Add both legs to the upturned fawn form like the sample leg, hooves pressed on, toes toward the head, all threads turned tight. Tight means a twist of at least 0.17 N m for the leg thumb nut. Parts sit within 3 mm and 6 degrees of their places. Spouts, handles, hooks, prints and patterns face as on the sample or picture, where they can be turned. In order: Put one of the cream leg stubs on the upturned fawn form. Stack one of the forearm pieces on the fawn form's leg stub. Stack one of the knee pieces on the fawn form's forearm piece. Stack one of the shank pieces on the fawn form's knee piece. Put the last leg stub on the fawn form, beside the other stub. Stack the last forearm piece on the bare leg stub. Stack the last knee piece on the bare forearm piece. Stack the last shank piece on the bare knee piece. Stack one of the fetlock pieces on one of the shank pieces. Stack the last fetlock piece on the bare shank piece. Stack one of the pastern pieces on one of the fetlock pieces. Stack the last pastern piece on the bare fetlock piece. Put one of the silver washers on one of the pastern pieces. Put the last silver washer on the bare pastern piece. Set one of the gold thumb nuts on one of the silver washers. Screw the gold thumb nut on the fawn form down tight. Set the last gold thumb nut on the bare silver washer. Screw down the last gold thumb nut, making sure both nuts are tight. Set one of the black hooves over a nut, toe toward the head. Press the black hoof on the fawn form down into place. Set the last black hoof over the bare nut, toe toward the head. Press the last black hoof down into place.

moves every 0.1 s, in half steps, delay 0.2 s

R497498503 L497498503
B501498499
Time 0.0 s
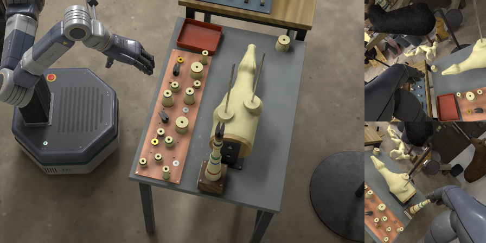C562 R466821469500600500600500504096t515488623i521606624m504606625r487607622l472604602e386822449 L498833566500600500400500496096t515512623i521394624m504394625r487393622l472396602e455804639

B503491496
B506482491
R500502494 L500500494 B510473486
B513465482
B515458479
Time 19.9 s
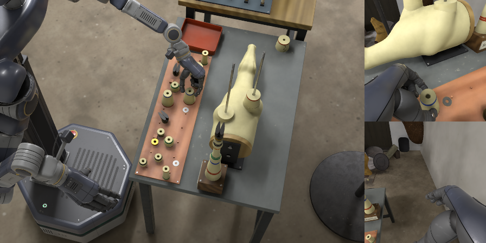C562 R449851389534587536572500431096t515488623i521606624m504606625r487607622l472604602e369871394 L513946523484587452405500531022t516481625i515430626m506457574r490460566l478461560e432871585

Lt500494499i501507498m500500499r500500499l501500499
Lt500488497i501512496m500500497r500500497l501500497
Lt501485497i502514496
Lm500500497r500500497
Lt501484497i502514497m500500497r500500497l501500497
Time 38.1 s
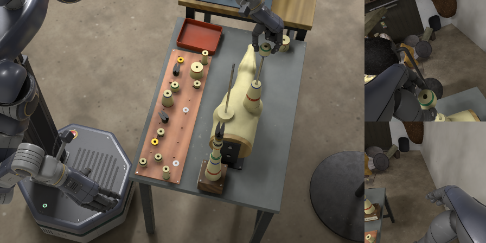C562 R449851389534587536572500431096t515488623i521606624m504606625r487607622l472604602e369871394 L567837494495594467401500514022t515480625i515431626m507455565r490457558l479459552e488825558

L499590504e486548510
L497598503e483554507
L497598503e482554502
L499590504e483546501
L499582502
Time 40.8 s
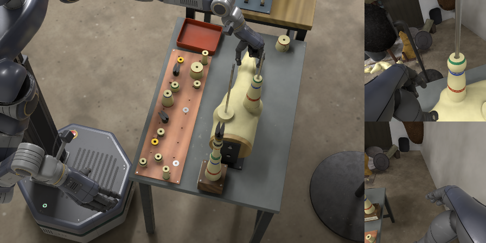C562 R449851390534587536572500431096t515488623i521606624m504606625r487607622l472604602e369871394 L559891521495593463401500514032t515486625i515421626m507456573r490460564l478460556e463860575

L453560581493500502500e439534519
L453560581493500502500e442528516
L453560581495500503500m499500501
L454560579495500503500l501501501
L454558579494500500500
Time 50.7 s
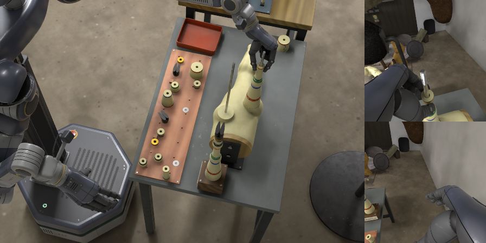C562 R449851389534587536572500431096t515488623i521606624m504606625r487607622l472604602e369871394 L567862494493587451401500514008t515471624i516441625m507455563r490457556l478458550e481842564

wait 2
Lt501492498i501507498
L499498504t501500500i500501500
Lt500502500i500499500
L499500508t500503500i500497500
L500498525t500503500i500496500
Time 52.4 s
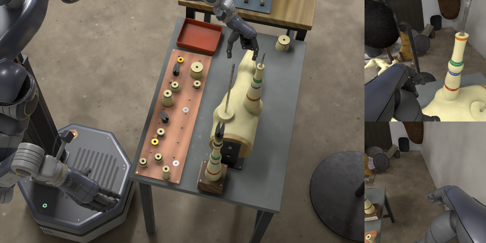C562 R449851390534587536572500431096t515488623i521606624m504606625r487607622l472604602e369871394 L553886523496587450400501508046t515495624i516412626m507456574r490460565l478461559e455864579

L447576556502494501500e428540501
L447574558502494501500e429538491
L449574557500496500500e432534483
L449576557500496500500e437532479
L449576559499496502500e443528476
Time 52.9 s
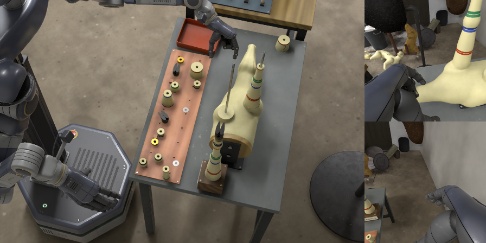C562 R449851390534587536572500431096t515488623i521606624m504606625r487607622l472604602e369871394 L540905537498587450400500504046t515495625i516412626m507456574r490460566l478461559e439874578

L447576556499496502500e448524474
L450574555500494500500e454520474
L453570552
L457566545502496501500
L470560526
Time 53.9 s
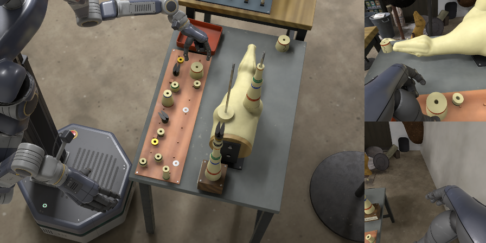C562 R449851389534587536572500431096t515488623i521606624m504606625r487607622l472604602e369871394 L520942559501587450400500497046t515495625i516412626m507456574r490460566l478461559e420884566

L497498501500498500500
hold
hold
hold
hold
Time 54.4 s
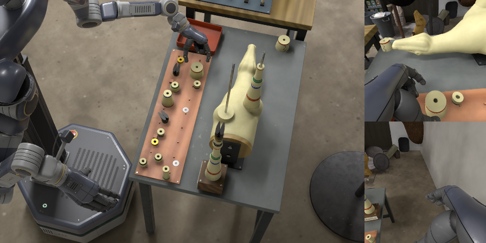C562 R449851389534587536572500431096t515488623i521606624m504606625r487607622l472604602e369871394 L520943558502587450400500496046t515495625i516412626m507456574r490460566l478461559e419884566

L500498500
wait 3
L498512493t500496500i500503500
L500526487
L499532485t500496500i500503500
L498528487t500496500i500504500
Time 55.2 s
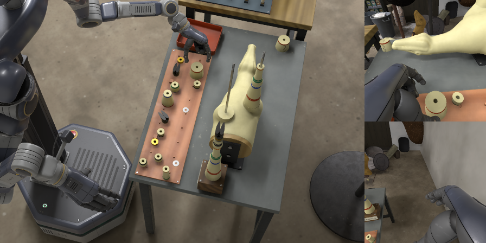C562 R449851390534587536572500431096t515488623i521606624m504606625r487607622l472604602e369871394 L520944557502587450400500496044t515494625i516414626m507456574r490460566l478461559e420884565

L499520489
L498512493t500496500i500504500
L499506497t499496500i499504500
Li499505500
Lt500497500i500505500
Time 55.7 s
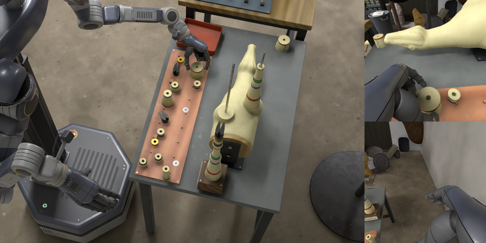C562 R449851389534587536572500431096t515488623i521606624m504606625r487607622l472604602e369871394 L520950554502587450400500496036t515488625i516419626m507456574r490460566l478461559e421884564

Lt500496500i500506500
Li500506500
Lt500499500i500502500
Lt501494499i501507498m500500499r500500499l501500499
Lt501488498i501512497m500500497r500500497l501500497
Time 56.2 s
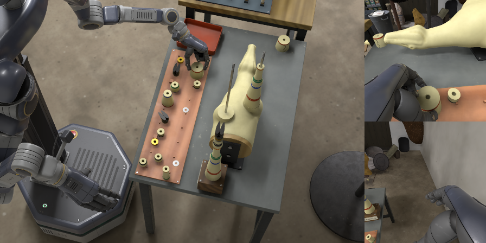C562 R449851389534587536572500431096t515488623i521606624m504606625r487607622l472604602e369871394 L520951554502587450400500496030t515485625i515425626m507456574r490460566l478461559e421884564

Lt501485498i501514497
Lt501485498m500500497r500500497
L497494501t501484498i502515498m500500497r500500497l501499497
L497476501m500500497e494498506
L498452499i502515497m500500497r500500497
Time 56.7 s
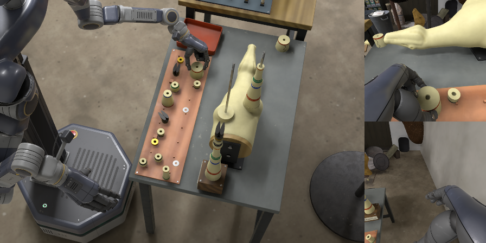C562 R449851389534587536572500431096t515488623i521606624m504606625r487607622l472604602e369871394 L520950554502587450400500496028t515484624i514426625m507456570r490460562l479461556e421884564

L500422494m500500497r500500497l500500498
L504404482
L508400471m500500497r500499497l500500498
L511402461500498500500e501498509
L515404456498496499500e508494513
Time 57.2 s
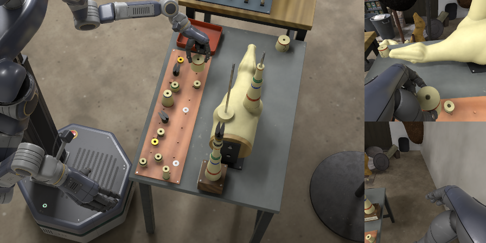C562 R449851390534587536572500431096t515488623i521606624m504606625r487607622l472604602e369871394 L521932552502587450400500496028t515484624i515427625m507456566r490460559l479460553e418884564

L515406455498496499500m500499498r499499499l500499499e518492517
L514408452500496500500e526490522
L514406452500496500500
L514406452497496501500r500498499l500499499
L515406455497496501500
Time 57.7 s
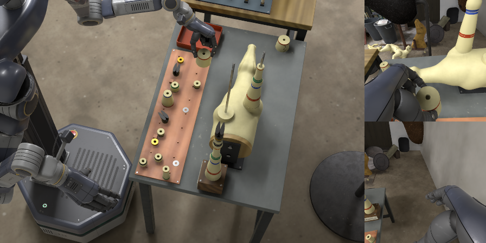C562 R449851389534587536572500431096t515488623i521606624m504606625r487607622l472604602e369871394 L526903538504587451400500492028t515484624i515427625m507455563r490459556l479459551e423882569

L515406455
L514406452500496500500e565464533
L514406452e572458531
L513406454498496499500e577454522
L513408454498496499500e580450514
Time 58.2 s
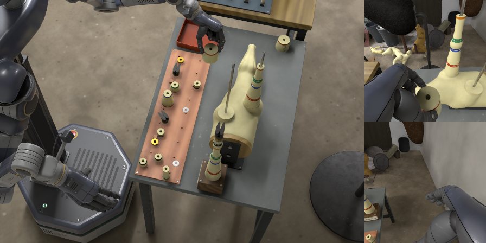C562 R449851389534587536572500431096t515488623i521606624m504606625r487607622l472604602e369871394 L530878525505587451401499489028t515484624i515427625m507455563r490457556l478458550e440873577

L514406452500496500500e582444507
L514406452500496500500e585438497
L513406454e581434491
L513406454498496499500e577430484
L514406452e573428476
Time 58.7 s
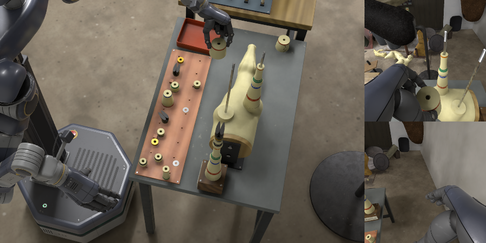C562 R449851389534587536572500431096t515488623i521606624m504606625r487607622l472604602e369871394 L535852512507587451401499485028t515484624i515427625m507455563r490457556l478458550e463857578

L515410450500496500500e568426468
L516416446500496500500e562426460
L517434438501496498500
L518454434501496498500
L514476439
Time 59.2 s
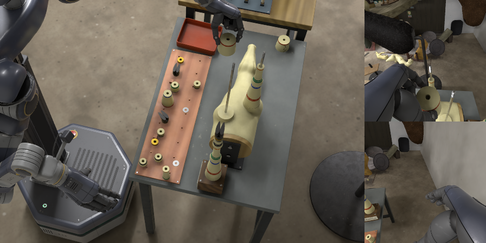C562 R449851389534587536572500431096t515488623i521606624m504606625r487607622l472604602e369871394 L540829496509587451402500482028t515484624i515427625m507455563r490457556l478458550e481837569

L511492449498498499500
L507500467
L504502482
L502500494
hold
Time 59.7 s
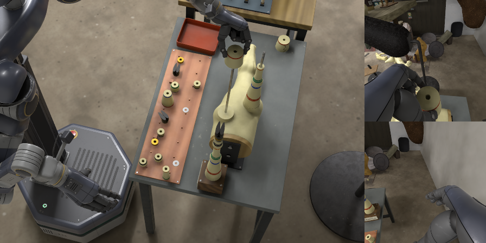C562 R449851389534587536572500431096t515488623i521606624m504606625r487607622l472604602e369871394 L543827484510587451402500480028t515484624i515427625m507455563r490457556l478458550e486833560

hold
hold
hold
L497500503
L496500505
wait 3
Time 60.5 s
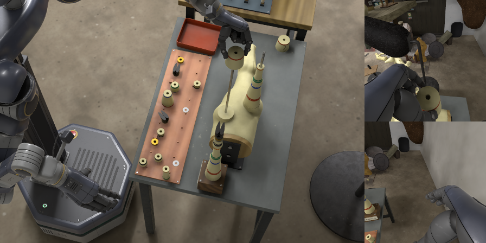C562 R449851389534587536572500431096t515488623i521606624m504606625r487607622l472604602e369871394 L543827484510586451402500480028t515484624i515427625m507455563r490457556l478458550e486833559

L497500501
L496504501
L496508501
L497508501
L497508501
L497508501e499500504
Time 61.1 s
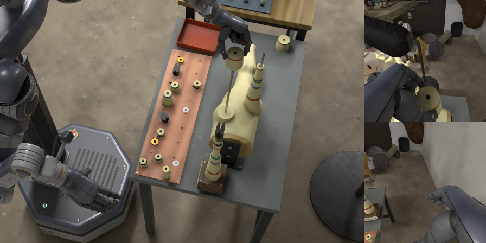C562 R449851389534587536572500431096t515488623i521606624m504606625r487607622l472604602e369871394 L543828484510586451402500480028t515484624i515427625m507455563r490457556l478458550e486834559

L497506501
hold
hold
hold
L497520501t500485497
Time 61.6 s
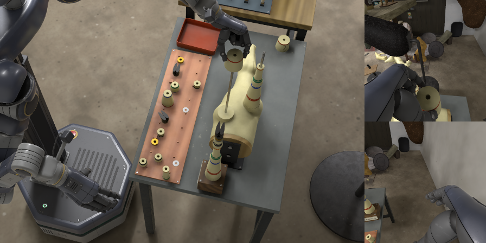C562 R449851389534587536572500431096t515488623i521606624m504606625r487607622l472604602e369871394 L543830484510586451402500480028t515484624i515427625m507455563r490457556l478458550e485835560

L497546501
L499570504
L499586502e473554512
L497594501e468556513
L497594503e465556509
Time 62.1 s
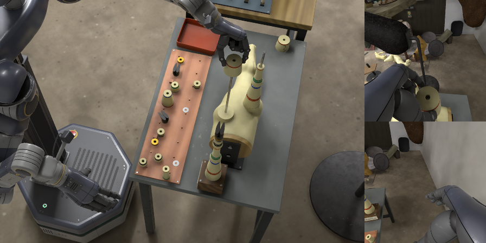C562 R449851389534587536572500431096t515488623i521606624m504606625r487607622l472604602e369871394 L543842484510586451402500480028t514484624i515427625m507455563r490457556l478458550e481844562

L497594501e464554507
L497594501e465550505
L497594503e463548502
L497594503e462546500
L497594501e463542498
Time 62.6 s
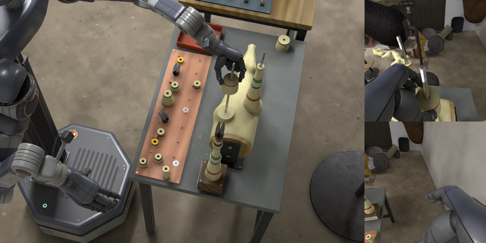C562 R449851389534587536572500431096t515488623i521606624m504606625r487607622l472604602e369871394 L543868484510586451402500480028t514484624i515426625m507455563r490457556l478458550e471859564

L497594501e463538496
L497586501e468532494
L497576503e473526493
L497562503e479520493
L499548502500498500500e485514493
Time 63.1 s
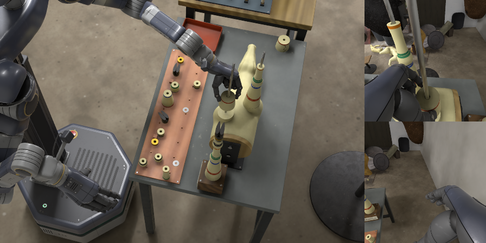C562 R449851389534587536572500431096t515488623i521606624m504606625r487607622l472604602e369871394 L543891484510586451402500480028t514484624i515426625m507455563r490457556l478458550e463867563

L499530502
L497516503
Lt502485498
L499502502
hold
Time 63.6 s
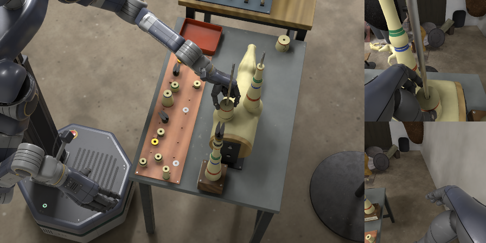C562 R449851389534587536572500431096t515488623i521606624m504606625r487607622l472604602e369871394 L543903484510586451402500480028t514483624i515426625m507455563r490457556l478458550e459871562

hold
L499498504t501489499i501511498
Lt500496500i500504500
L498498506t500501500i500499500
L495498509t500502500i500498500
L492498523t500503500i500497500
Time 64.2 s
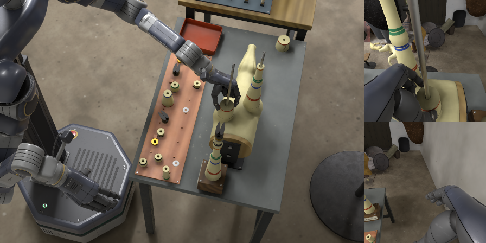C562 R449851389534587536572500431096t515488623i521606624m504606625r487607622l472604602e369871394 L543904484510586451402500479029t514484624i515426625m507455563r490457556l478458550e459871562

L487496540500502500500t500504500i500496500
L467502559500510500500t500506500i500492500m500501505r500502504l501502502
L445514568500518500500t500503500m500501506r500501504l500502505e430516550
L430526563500526500500m500500506r500502507l500501504e421514552
L421532552500530500500m499500506r500500504l500501506e419510546
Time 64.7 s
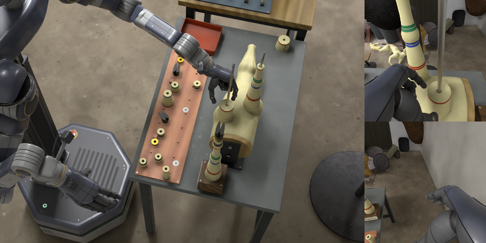C562 R449851389534587536572500431096t515488623i521606624m504606625r487607622l472604602e369871394 L538904494508587451401500484038t514490624i515418626m507456565r490458558l479460552e447875570

L419534546500532500500m499501505r500500504e423500546
L419536545499534502500m500501504r500500502l501501504
L425540546499536502500r500500502
L431542547500536500500m500500501
L440542545500536500500r500501501
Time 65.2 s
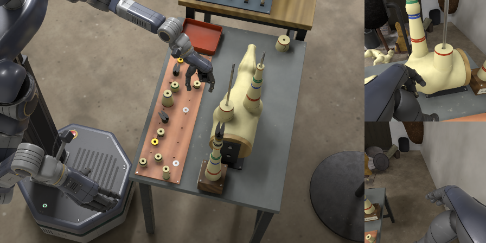C562 R449851389534587536572500431096t515488623i521606624m504606625r487607622l472604602e369871394 L516913507493586450401500513039t515491624i515416626m506457573r490459564l479461559e427874583

L450542542501536503500r500501501
L457542540502536501500
L462540538500536500500
L466536533500532500500
L470536526500528500500
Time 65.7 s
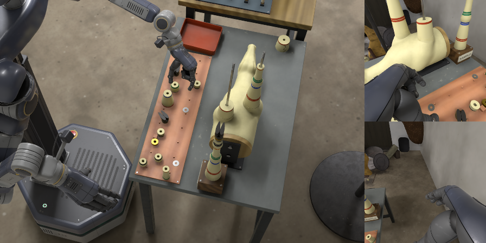C562 R449851390534587536572500431096t515488623i521606624m504606625r487607622l472604602e369871394 L501925519477587456411500545039t515491624i515416626m506457574r490460566l479461559e423867591

L476540515500520500500
L482540502500512500500
L490530499500506500500
L494518498
L496508499
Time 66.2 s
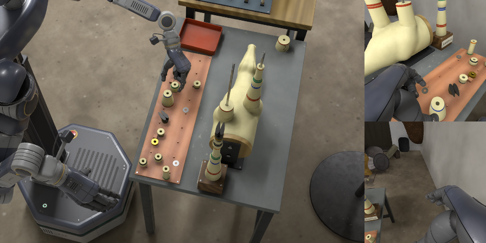C562 R449851390534587536572500431096t515488623i521606624m504606625r487607622l472604602e369871394 L494936524469586460421500561039t515491624i515416626m506457574r490460566l479461559e423870588

hold
hold
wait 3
L500498500
hold
hold
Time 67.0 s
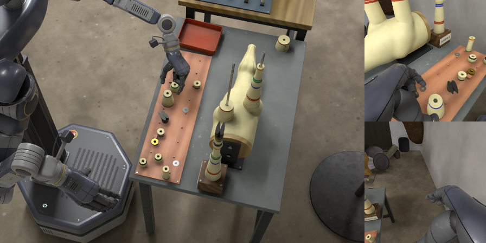C562 R449851389534587536572500431096t515488623i521606624m504606625r487607622l472604602e369871394 L494938523469586460421500561039t515491624i515416626m506457574r490460566l479461559e423870588

hold
L495514496t500495500i500504500e503502497
L491530490e503508491
L487536487i500505500
L489532488t500496500i500505500
L492524491i500505500
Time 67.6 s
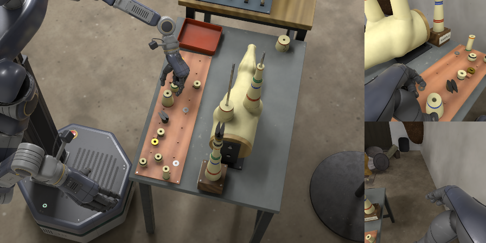C562 R449851390534587536572500431096t515488623i521606624m504606625r487607622l472604602e369871394 L493942522469586460421500561034t515487624i515419626m506457574r490460566l479461559e423872586

L494514494t500497500i500505500
L496506499t500496500i500506500
Li500506500
Lt500496500i500506500
Lt500496500i500506500
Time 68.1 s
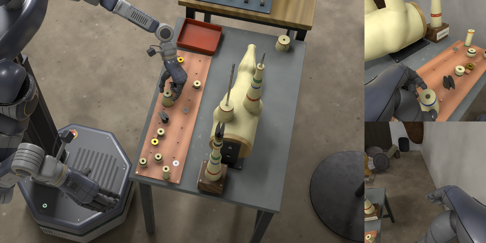C562 R449851389534587536572500431096t515488623i521606624m504606625r487607622l472604602e369871394 L492947520469586460421500561027t514483624i515426626m506457574r490460566l479461559e422873584

Lt500496500i500506500
Lt500496500i500507500
Li501505499
Lt501491498i501509497m500500498r500500498l500499498
Lt501485497i502513496m500500497r500500497l501500497
